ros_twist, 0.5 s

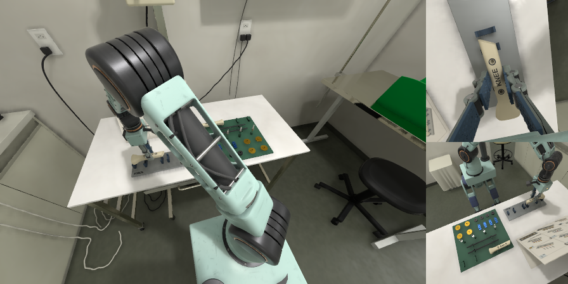R 462 311 851, -1 0 -100, -100 1 1, 23. Base. Camera -5 115 1421, 62 -16 -76, -26 -97 0

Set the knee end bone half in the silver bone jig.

twist: {linear: {x: 0.004, y: 0.005, z: -0.024}, angular: {x: 0.00, y: 0.00, z: 0.00}}
gripper: {position: 0.000}
cmd_vel: {linear: {x: 0.000, y: 0.000}, angular: {z: 0.000}}
